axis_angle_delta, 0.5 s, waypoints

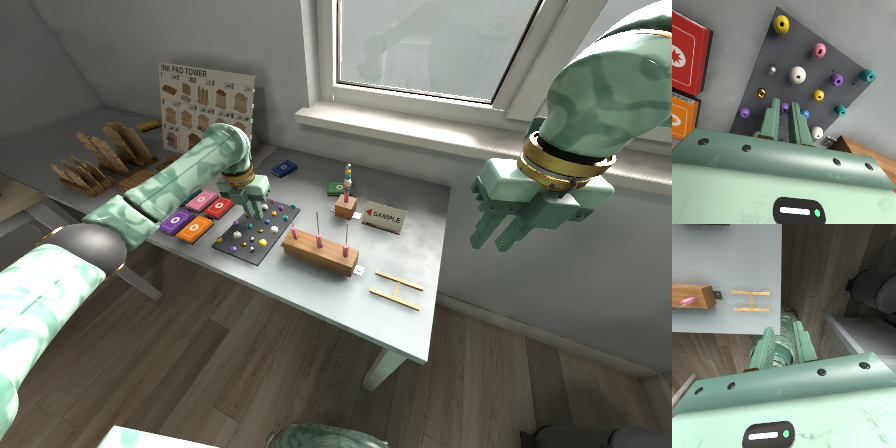R 440 -188 212, 0 1 -100, 0 -100 -1, 26. L 604 293 32, 1 -1 -100, 0 -100 1, 14. Base. Camera 206 11 476, 66 9 -74, 14 -99 0

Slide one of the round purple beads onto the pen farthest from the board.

right position: 0.0 0.0 0.0
left position: -5.3 -13.1 13.5; gripper: 0.9
base: 0.0 0.0 0.0
